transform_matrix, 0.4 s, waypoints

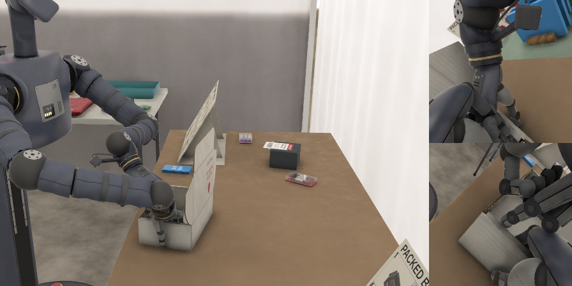R 563 -182 801, 0 0 -100, -20 98 0, 6, tips 15 45 124, 21 67 125, 4 66 125, -12 63 122, -27 68 109. L 514 -167 875, 14 -8 -99, -90 40 -16, 0, tips 21 -44 80, 17 -47 124, 6 -43 75, -10 -40 66, -22 -39 60. Base. Camera 1026 -1304 1516, -26 91 -33, 96 27 1
right matrix: -0.980 -0.201 -0.001 0.563 -0.201 0.979 0.004 -0.182 0.001 0.004 -1.000 0.801; gripper: 0.006; thumb: 0.015 0.045 0.124; index: 0.021 0.067 0.125; middle: 0.004 0.066 0.125; ring: -0.012 0.063 0.122; little: -0.027 0.068 0.109
left matrix: -0.404 -0.903 0.143 0.514 -0.915 0.397 -0.075 -0.167 0.011 -0.161 -0.987 0.875; gripper: 0.000; thumb: 0.021 -0.044 0.080; index: 0.017 -0.047 0.124; middle: 0.006 -0.043 0.075; ring: -0.010 -0.040 0.066; little: -0.022 -0.039 0.060
base: 0.000 0.000 0.000

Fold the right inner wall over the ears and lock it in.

right matrix: -0.979 -0.203 -0.004 0.565 -0.203 0.979 0.005 -0.182 0.003 0.005 -1.000 0.800; gripper: 0.000; thumb: 0.016 0.053 0.121; index: 0.021 0.064 0.124
left matrix: -0.403 -0.907 0.126 0.515 -0.915 0.398 -0.058 -0.168 0.002 -0.139 -0.990 0.885; index: 0.016 -0.052 0.126; little: -0.022 -0.038 0.060
